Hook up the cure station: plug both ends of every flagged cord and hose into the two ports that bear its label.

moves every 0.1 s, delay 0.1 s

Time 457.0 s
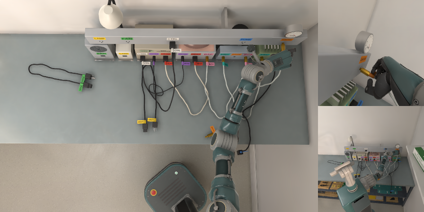C582 R643768345549573548577438514007t517531606i518563608m506544574r490540566l479539560e574774242

Rt500501500
R500499498t500501500
Rt500502500
Rt500502500
Rt500502500
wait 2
Rt500501500
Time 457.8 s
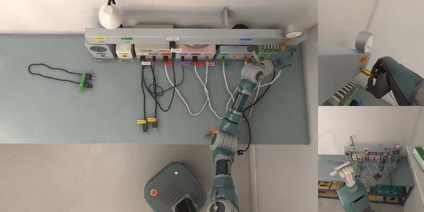C582 R643768345549573547577438514004t517536606i518566608m506544574r490540566l479539560e574774242

hold
Rt500497500i500499500
Rt501503497i501494497m500500498r500500498l500500499
Rt501509494i502488494m500500497r500500497l500500497
Rt501506497i501492497m500500497
Rt500502500i500497500m500500497r500500497
Rm500500497r500500497l500501498
Rt500504498i500496499m500500497
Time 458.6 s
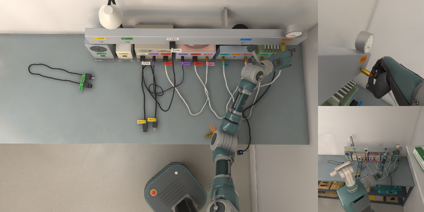C582 R643768345549573548577438514000t518538604i518560606m506544570r490540562l479539557e574774242

R499497502t501505498i501494498r500501498l500501498
R498495506t501506497
R498495508t501507497i501493497m500500499
R497498510500500500500t501508496i501492497r500501499l501500499
R496501511m500501499
